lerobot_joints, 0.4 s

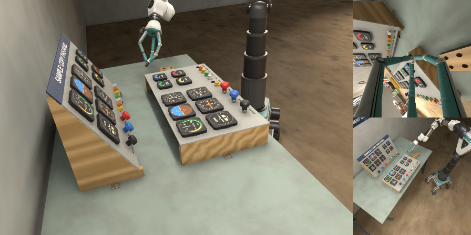R joints -6 76 -25 113 25 -30 -77, 581 -456 929, 72 6 -69, -51 73 -45, 12, tips 0 -13 199, 11 5 199, -11 5 199. Torso joints 460. Base. Camera 1738 124 1392, -79 -32 -53, -33 94 -8
{"j1.pos": -6.1, "j2.pos": 76.4, "j3.pos": -25.0, "j4.pos": 113.1, "j5.pos": 25.0, "j6.pos": -30.4, "j7.pos": -76.7, "grip.pos": 7, "thumb_x.pos": 0.0, "thumb_y.pos": -12.7, "thumb_z.pos": 198.5, "index_x.pos": 10.8, "index_y.pos": 4.7, "index_z.pos": 199.0, "middle_x.pos": -11.4, "middle_y.pos": 5.0, "middle_z.pos": 198.9, "t1.pos": 459.5, "forward.pos": 0.0, "left.pos": 0.0, "turn_left.pos": 0.0}

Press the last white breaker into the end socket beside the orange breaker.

{"j1.pos": 0.5, "j2.pos": 71.1, "j3.pos": -23.9, "j4.pos": 119.5, "j5.pos": 36.7, "j6.pos": -48.1, "j7.pos": -60.8, "grip.pos": 0, "thumb_x.pos": 0.0, "thumb_y.pos": 1.9, "thumb_z.pos": 193.6, "index_x.pos": -9.3, "index_y.pos": -6.3, "index_z.pos": 189.9, "middle_x.pos": 8.4, "middle_y.pos": -6.2, "middle_z.pos": 190.0, "t1.pos": 460.4, "forward.pos": 0.1, "left.pos": 0.0, "turn_left.pos": 0.0}
